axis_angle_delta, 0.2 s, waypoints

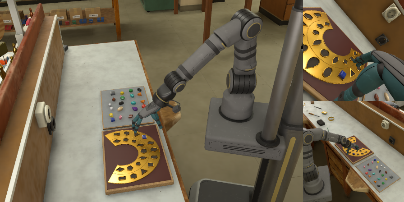R 393 246 60, 0 0 -100, 93 38 0, 81, tips 13 -10 103, 19 89 104, 5 89 106. Base. Camera 155 1106 808, 20 -79 -57, -97 -23 -3

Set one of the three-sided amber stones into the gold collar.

position: 0.2 -0.7 0.0; thumb: 0.0 0.2 0.1; index: 0.1 -0.5 0.1; middle: 0.0 -0.2 0.0
base: 0.0 0.0 0.0
